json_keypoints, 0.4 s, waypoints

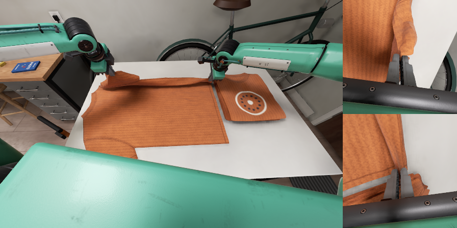R 704 -112 63, 36 8 -93, 91 20 37, 4. L 558 371 151, 36 8 -93, 91 21 37, 4. Base. Head 10 56. Camera 125 13 526, 55 9 -83, 17 -99 0
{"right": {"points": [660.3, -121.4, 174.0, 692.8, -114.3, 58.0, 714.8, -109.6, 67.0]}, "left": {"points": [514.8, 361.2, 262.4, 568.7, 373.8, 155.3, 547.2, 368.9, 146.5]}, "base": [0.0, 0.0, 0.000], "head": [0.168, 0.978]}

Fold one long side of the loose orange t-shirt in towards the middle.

{"right": {"points": [635.1, -126.9, 164.3, 677.9, -117.1, 52.2, 696.3, -113.1, 61.5]}, "left": {"points": [461.3, 349.2, 237.8, 522.3, 363.4, 134.9, 504.2, 359.2, 125.7]}, "head": [0.167, 0.978]}
